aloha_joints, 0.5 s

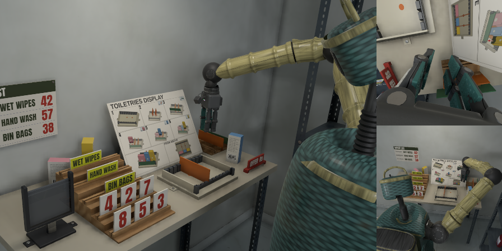R joints 139 37 30 93 129 69 -40, 787 -333 150, -1 0 -100, 93 -37 -1, 30. Torso joints 537. Base. Camera -192 776 659, 66 -67 -33, -69 -72 7
[2.427, 0.648, 0.532, 1.624, 2.253, 1.202, -0.702, 0.27, 0.537, 0.000, 0.000, 0.000]

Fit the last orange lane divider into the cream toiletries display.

[2.364, 0.558, 0.374, 1.347, 2.428, 1.196, -0.065, 0.27, 0.535, 0.000, 0.000, 0.000]
